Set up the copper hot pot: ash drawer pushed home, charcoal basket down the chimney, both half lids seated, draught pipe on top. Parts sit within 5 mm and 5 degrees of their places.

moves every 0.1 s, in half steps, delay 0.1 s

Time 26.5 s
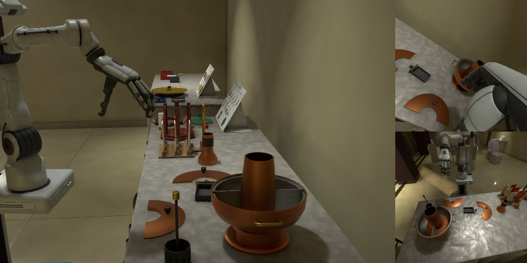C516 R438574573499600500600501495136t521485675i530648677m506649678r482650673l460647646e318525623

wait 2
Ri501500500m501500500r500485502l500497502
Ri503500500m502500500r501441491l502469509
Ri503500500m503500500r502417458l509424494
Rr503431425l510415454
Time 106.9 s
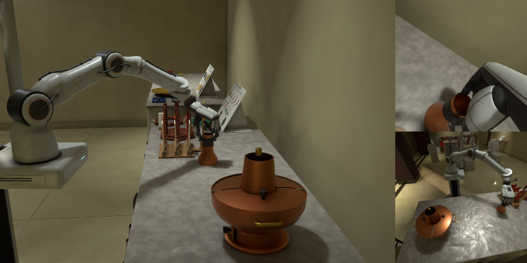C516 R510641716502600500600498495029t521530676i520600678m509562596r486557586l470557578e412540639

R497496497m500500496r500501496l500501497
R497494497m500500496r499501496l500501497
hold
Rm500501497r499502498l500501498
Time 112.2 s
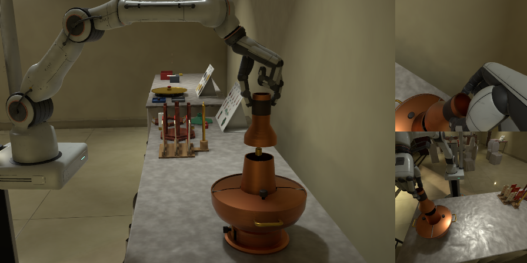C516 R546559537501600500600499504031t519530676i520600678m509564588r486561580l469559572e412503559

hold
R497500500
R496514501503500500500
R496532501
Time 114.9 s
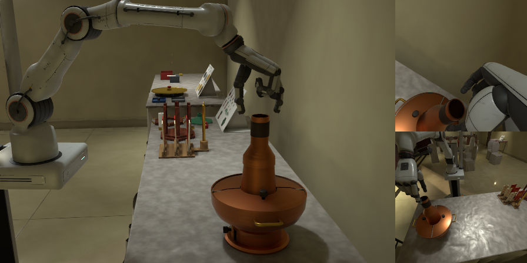C516 R544563539501600502600499503058t521512677i521621678m509562601r486557589l470556580e410500560

R436494567r500500503l500500502
R441506562501498501500l500500502
R452508551r500500502l501500503
R467504535
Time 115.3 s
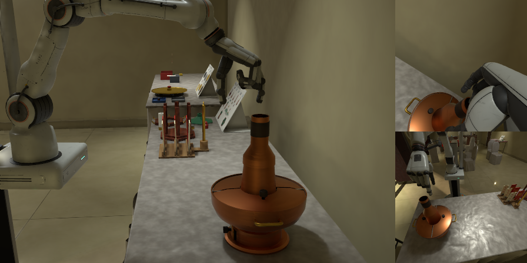C516 R530561554501600502600498504061t521510677i521623678m509562605r486558593l469556582e393489568

R481500518
hold
hold
hold
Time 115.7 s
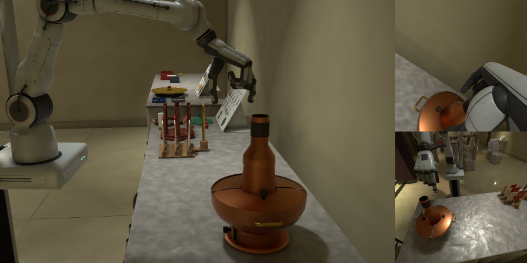C516 R527561557501600502600499504061t521510677i521623678m509562605r486558594l470555584e391488569

hold
hold
hold
hold
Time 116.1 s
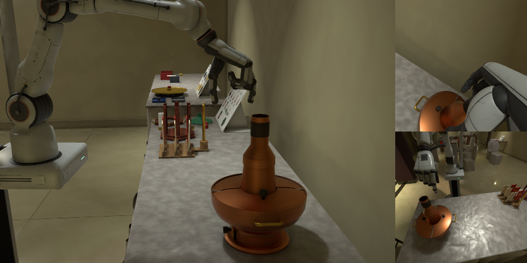C516 R527561557501600502600499504061t521510677i521623678m509562605r486558594l470556584e391488568

hold
hold
hold
hold
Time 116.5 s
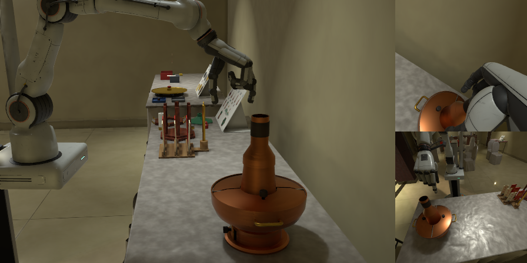C516 R527561557500600502600499504061t521510677i521623678m509562605r486558594l470556584e391488568

done
